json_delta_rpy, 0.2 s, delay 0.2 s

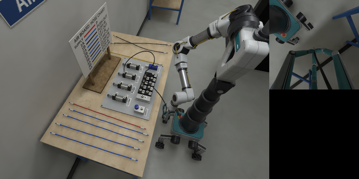R 263 104 678, 18 1 -98, 93 31 17, 3, tips 0 -7 200, 8 5 200, -7 5 200. Base. Camera 331 692 1841, 17 -53 -83, -95 -30 -1

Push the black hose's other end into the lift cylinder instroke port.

{"arm": {"position": {"x": -4.7, "y": -24.9, "z": 49.2}, "rotation": {"roll": -0.8, "pitch": 2.8, "yaw": 3.3}, "grip": 0.00}}
